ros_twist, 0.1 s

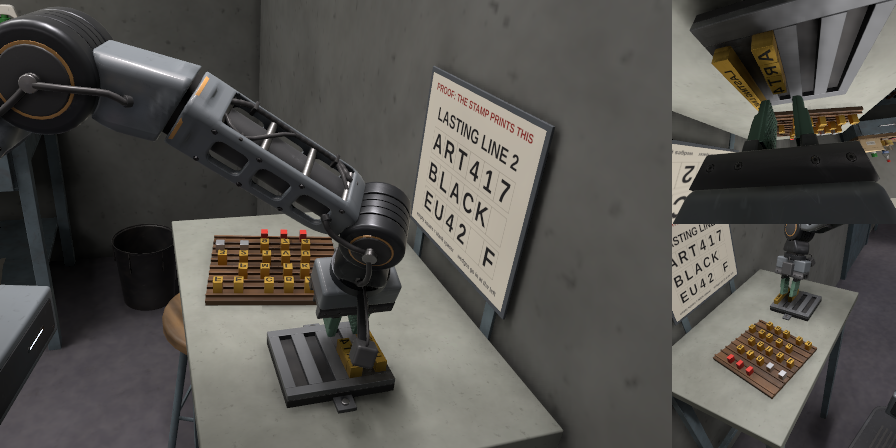R 595 71 923, -8 38 -92, -98 -22 0, 23. Camera 512 -533 1369, 9 89 -45, 99 -6 8

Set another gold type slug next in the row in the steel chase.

twist: {linear: {x: -0.030, y: 0.092, z: 0.023}, angular: {x: -0.20, y: 0.07, z: -0.71}}
gripper: {position: 0.023}
